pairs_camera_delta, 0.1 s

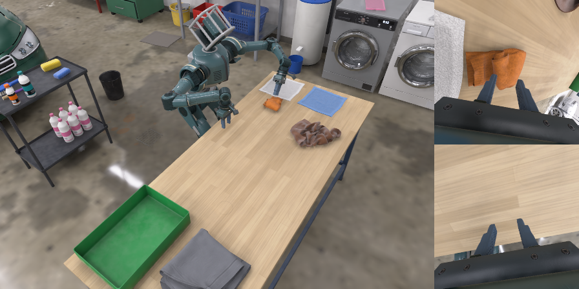R 52 -120 1857, 5 72 69, -59 58 -56, 42. L 398 -345 2164, -25 94 23, -44 10 -89, 39. Base. Camera 1350, -4 -72 -69

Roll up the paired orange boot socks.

R: position x=+0 y=+0 z=+0 | L: position x=-2 y=+0 z=-4 rotation rx=+6.8 ry=+2.8 rz=-3.3 grip=+5 | base forward=+0 left=+0 turn_left=+0.0
